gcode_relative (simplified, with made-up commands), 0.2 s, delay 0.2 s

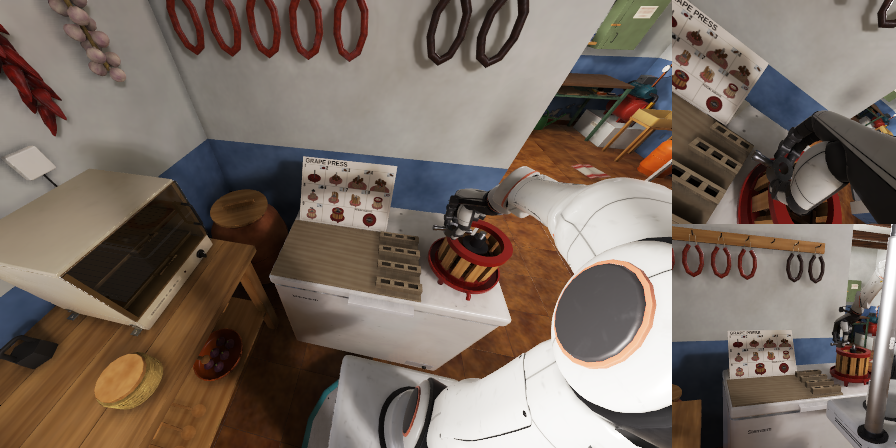R 585 -101 1098, 1 1 -100, 100 0 1, 32, tips 20 38 176, 34 92 178, 8 92 177, -14 61 80, -31 60 72. Base. Head 12 46. Camera 20 173 1636, 68 14 -72, 20 -98 0

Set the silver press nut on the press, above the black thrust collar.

G91 G1 X7.8 Y-37.7 Z6.4 A0.2 B-0.1 C0.2 S17.6
